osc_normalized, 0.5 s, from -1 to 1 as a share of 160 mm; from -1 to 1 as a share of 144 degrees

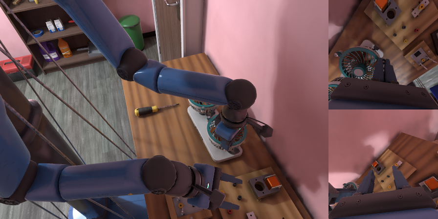R 469 -257 186, 79 -8 -60, -35 -86 -36, 51. L 504 -93 149, 0 0 -100, -76 -66 1, 8. Base. Camera 319 -440 768, 1 64 -76, 99 -11 -8

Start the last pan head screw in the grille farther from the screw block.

[0.000, 0.000, 0.000, 0.000, 0.000, 0.000, -0.08, 0.006, 0.000, -0.026, 0.000, 0.000, 0.000, 1.00, 0.000, 0.000, 0.000]
